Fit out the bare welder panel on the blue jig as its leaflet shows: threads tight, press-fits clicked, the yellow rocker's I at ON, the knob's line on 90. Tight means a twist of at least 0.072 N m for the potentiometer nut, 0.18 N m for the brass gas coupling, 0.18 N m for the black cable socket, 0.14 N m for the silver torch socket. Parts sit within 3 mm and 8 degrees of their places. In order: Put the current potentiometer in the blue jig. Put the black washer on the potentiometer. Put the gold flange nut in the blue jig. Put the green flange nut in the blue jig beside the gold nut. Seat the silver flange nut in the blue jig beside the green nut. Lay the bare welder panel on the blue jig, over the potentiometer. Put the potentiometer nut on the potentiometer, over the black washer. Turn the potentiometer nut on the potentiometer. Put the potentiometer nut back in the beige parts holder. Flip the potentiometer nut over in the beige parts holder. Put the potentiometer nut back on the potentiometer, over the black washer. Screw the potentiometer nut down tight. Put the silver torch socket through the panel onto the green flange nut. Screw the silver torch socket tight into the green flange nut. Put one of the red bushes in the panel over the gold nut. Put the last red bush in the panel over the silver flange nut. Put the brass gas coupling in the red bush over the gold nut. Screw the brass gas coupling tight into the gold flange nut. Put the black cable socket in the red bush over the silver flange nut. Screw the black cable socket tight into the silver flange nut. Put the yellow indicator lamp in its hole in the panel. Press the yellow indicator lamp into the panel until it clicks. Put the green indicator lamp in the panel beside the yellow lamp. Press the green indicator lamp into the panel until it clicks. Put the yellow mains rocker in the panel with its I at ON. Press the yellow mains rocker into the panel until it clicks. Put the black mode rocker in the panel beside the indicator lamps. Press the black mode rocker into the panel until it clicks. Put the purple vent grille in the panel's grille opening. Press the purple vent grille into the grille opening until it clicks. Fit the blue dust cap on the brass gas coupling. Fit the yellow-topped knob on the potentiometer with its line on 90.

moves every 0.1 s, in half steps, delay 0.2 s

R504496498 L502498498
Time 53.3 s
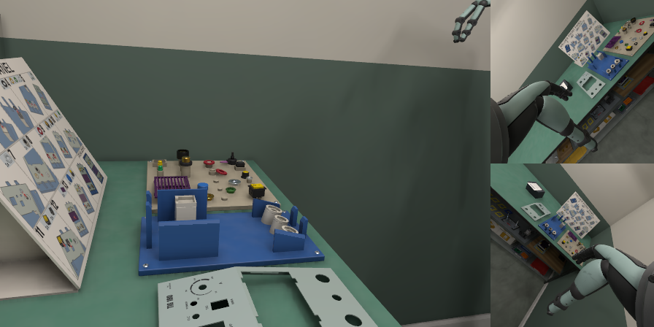C517 R626487452500600500401500483081t513490603i518589604m503590605e689476509 L606486349500600500599500517081t513510603i518411604m503410605e669449289

hold
R504498494496500498500 L504496498
R506502486490500496500 L504496498
R510506478484500492500
R513508470476500486500
R517508464470500481500
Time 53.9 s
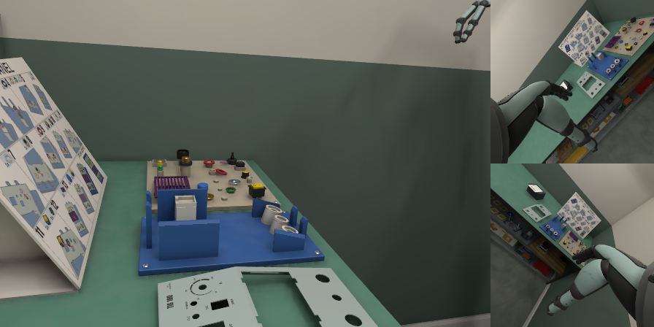C517 R626487451502600496401501483081t513490603i518589604m503590605e689476509 L606486349500600500599500517081t513510603i518411604m503410605e669449289

R521506456464500477500
R525502448456502473500
R527496442449506467500
R531488439443508459500
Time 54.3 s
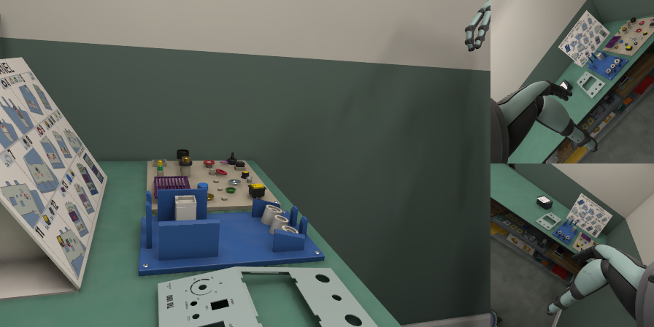C517 R630489442516596475402511482081t513490603i518589604m503590605e688477509 L606486349500600500599500517081t513510603i518411604m503410605e669449289

R531476437439508451500e494514502
R529464437433510443500e494512500
R525450440429514433500e490520500
R517436448427516423500e490526502
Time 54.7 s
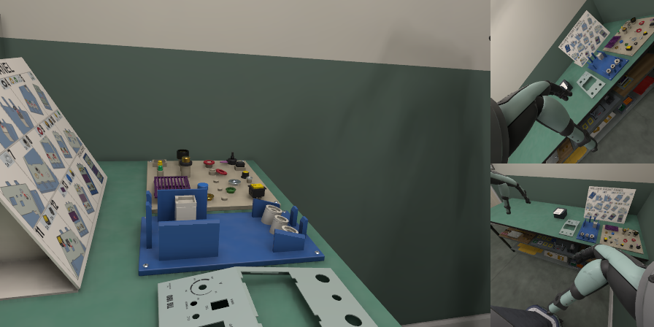C517 R635487430536574443407529479081t513490603i518589604m503590605e686481510 L606486349500600500599500517081t513510603i518411604m503410605e669449289

R503424460428518415500e486528500
R487416472428518405500e482528498
R468416485426516393500e482528496
R446424501428514385500e482528498
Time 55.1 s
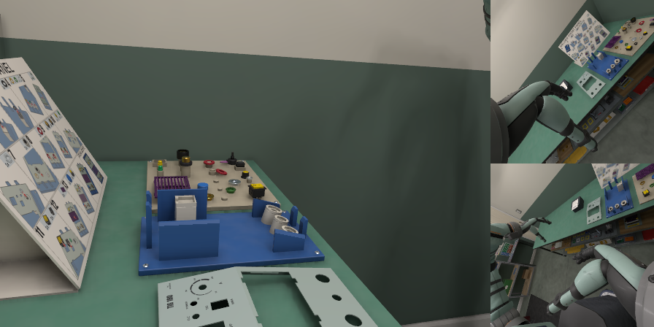C517 R639471416550501413433563462081t513490603i518589604m503590605e684485510 L606486349500600500599500517081t513510603i518411604m503410605e669449289

R424440515430510375500e484528498
R404458522430508365500e480524494
R386482522435508357500e476522492
R382506516439510353500e470518487
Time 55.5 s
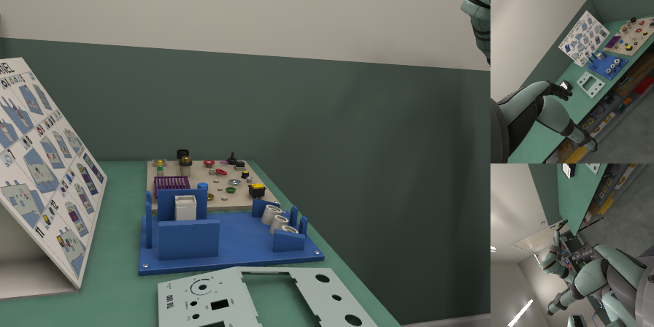C517 R626453416506428431490569428081t513490603i518589604m503590605e681490509 L606486349500600500599500517081t513510603i518411604m503410605e669449289

R396526506445510357500e470512487
R414542500448510365500e470506487
R430554501450514371500e470498485
R442568505450520375500e470500485
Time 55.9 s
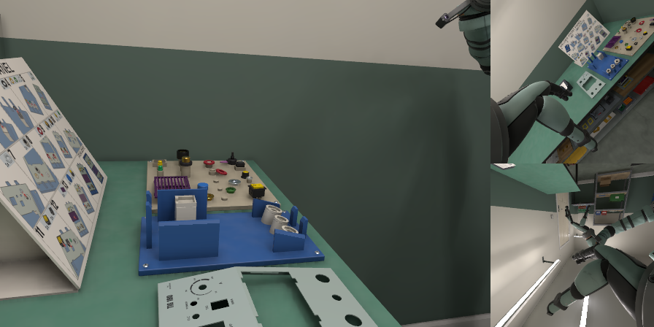C517 R598454421424444467533512406081t513490603i518589604m503590605e675494507 L606487349500600500599500517081t513510603i518411604m503410605e669449289

R456572511450526383500e468502483
R470574513454530391500e470496483
R482572514458534401500e468492479
R498568512464538409500e468496479
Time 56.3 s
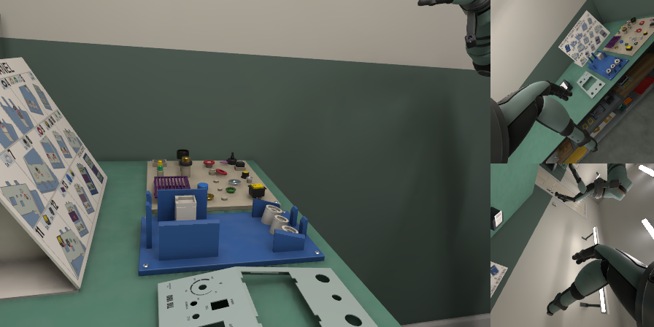C517 R583471423404522486502454411081t513490603i518589604m503590605e668494504 L606486349500600500599500517081t513510603i518411604m503410605e669449289

R510562508470540417500e468496479
R518552506475538428500e470492479
R524542508483538436500e472496481
R528534509487536444500e472496479
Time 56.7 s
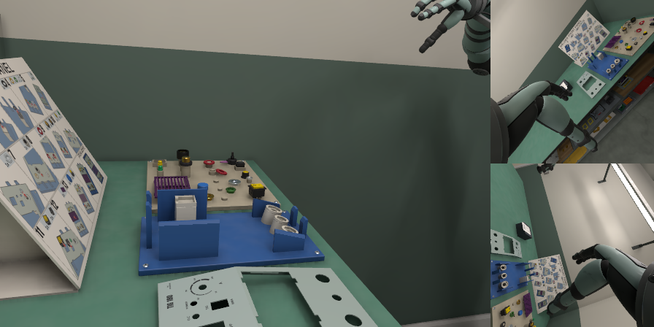C517 R582490426438578494444450434081t513490603i518589604m503590605e663493500 L606487349500600500599500517081t513510603i518411604m503410605e669449289

R528526507491534454500e476494482
R526518506497532460500e478494484
R524512506501528468500e478494482
R522508506500524474500e482494484
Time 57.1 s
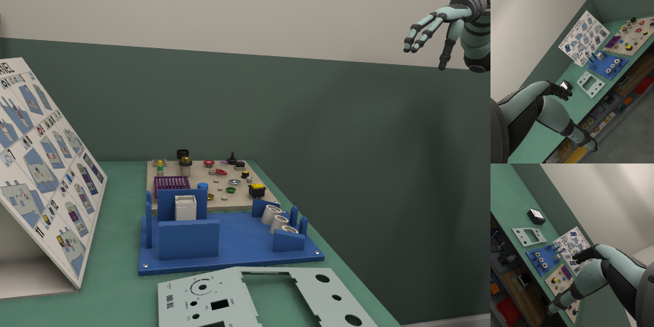C517 R588499428475597495412475459081t513490603i518589604m503590605e658492497 L606486349500600500599500517081t513510603i518411604m503410605e669449289

R518506506502522480500e486494488
R514502506502518486500e486496488
R512498504502512490500e488500490
R508496502502506494500
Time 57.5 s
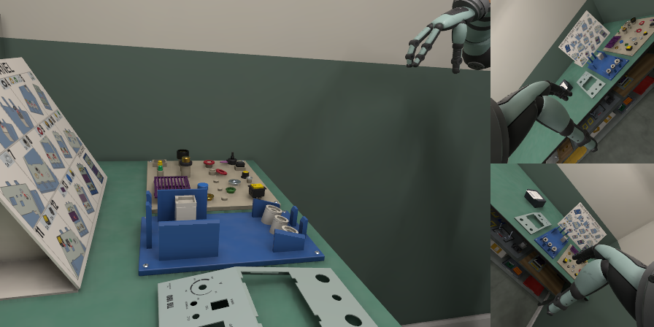C517 R593502430494600498403494477081t513490603i518589604m503590605e655490494 L606486349500600500599500517081t513510603i518411604m503410605e669449289

R506496500502504496500
hold
hold
hold
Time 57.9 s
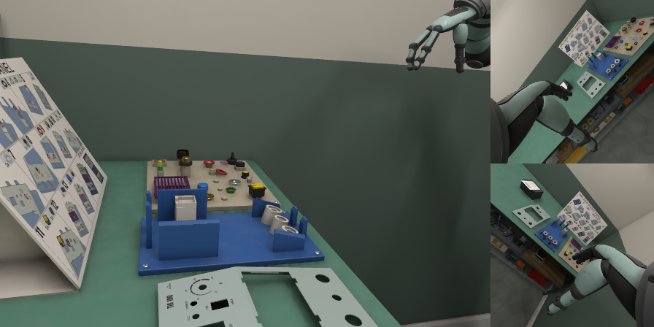C517 R595502431500600500401500483081t513490603i518589604m503590605e654489493 L606486349500600500599500517081t513510603i518411604m503410605e669449289

hold
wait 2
R504494496
hold
hold
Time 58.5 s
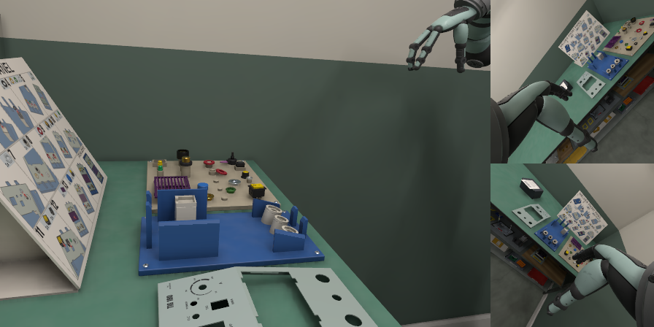C517 R595502431501600500401501483081t513490603i518589604m503590605e654489493 L606486349500600500599500517081t513510603i518411604m503410605e669449289

hold
B501500500
B507499500
B517497499
B526496498
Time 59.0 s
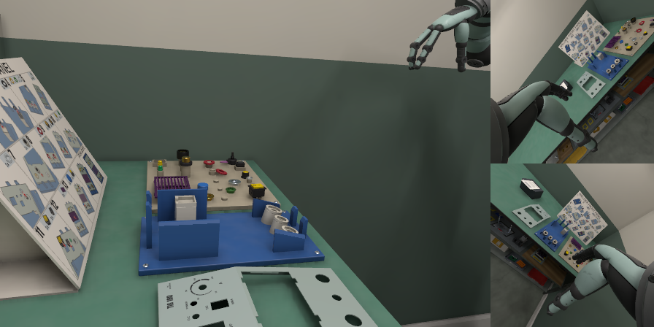C517 R595502431500600500401500483081t513490603i518589604m503590605e653489493 L606486349500600500599500517081t513510603i518411604m503410605e669449289

B535495497
R494500500500500500500 B543493497
B549492497
B554491497
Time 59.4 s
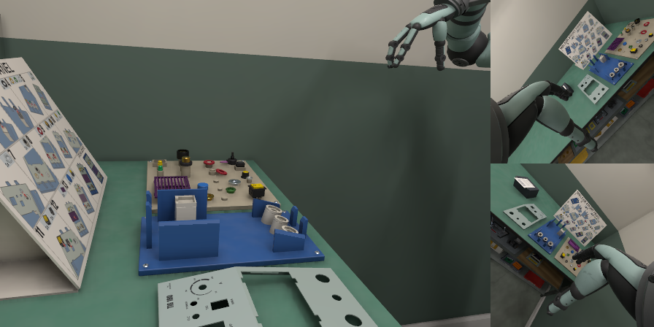C517 R582502431500600500401500484081t513490603i518589604m503590605e643489492 L592486349500600500599500516081t513510603i518411604m503410605e657449289

B558491496
B560491496
R502498498 B561490496
B560490496
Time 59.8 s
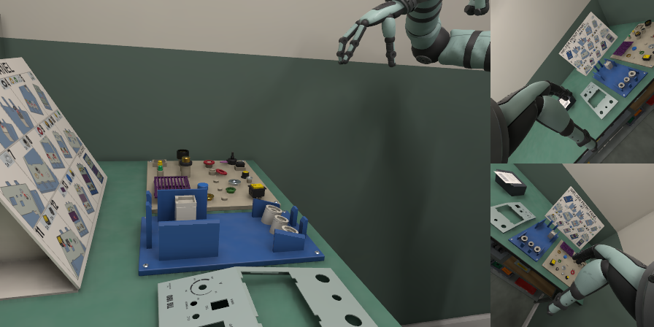C517 R558502433500600500401500485081t513490603i518589604m503590605e620489494 L567486351500600500599500515081t513510603i518411604m503410605e632449290

B557491496
B553492497
B548492497
B540493497
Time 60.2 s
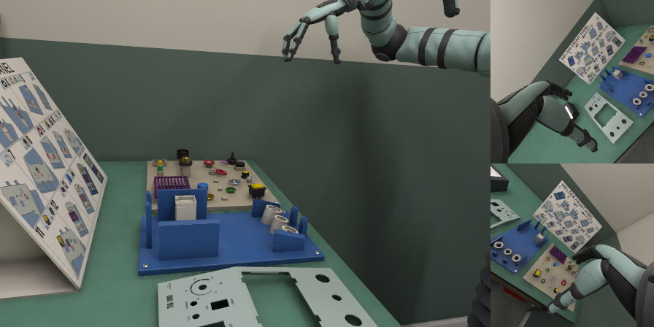C517 R532502435500600500401500486081t513490603i518589604m503590605e595489495 L540487352500600500599500514081t513510603i518411604m503410605e605449291

B532495498
B523497499
B514498499
hold
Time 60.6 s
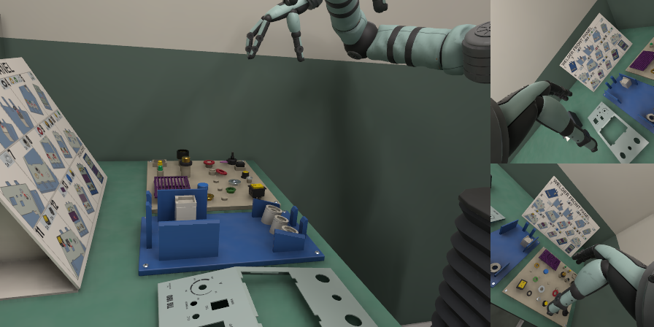C517 R515502436500600500401500487081t513490603i518589604m503590605e578488496 L523487354500600500599500513081t513510603i518411604m503410605e586449291

hold
B500500500
R500504498e496502498 L500506498
R494522498e500500502 L492522498e490522500
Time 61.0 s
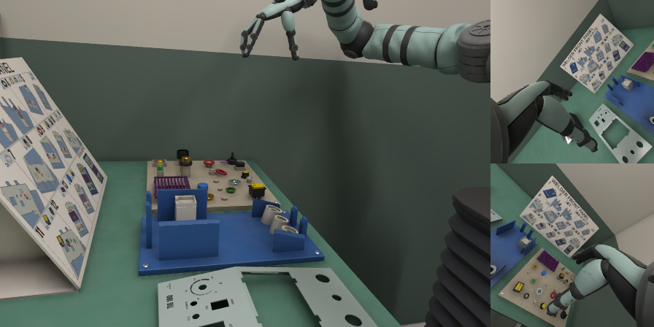C517 R514502436500600500401500487081t513490603i518589604m503590605e575488496 L521486354500600500599500513081t513510603i518411604m503410605e582449291

R494536498500500498500e502508506 L492536496500500498500e488532498
R498542498e502514508 L498544496e488538496
R502544498e498524506 L504546498e488542494
R504542498500500500500e496530504 L504544498e486544494
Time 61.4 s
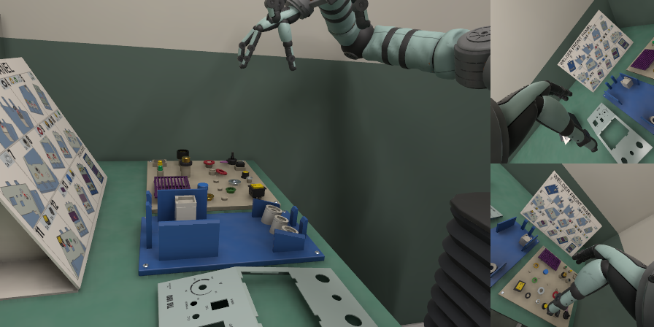C517 R513508436501600500401501487081t513490603i518589604m503590605e575489497 L520493354501600500599499513081t513510603i518411604m503410605e580453291

R504534498e494530502 L504534498e488540496
R502534498e492534502 L502534498500500498500e488542496
R502538498e492540502 L502540498e484546496
R502536498e492536502 L502536500e486542496
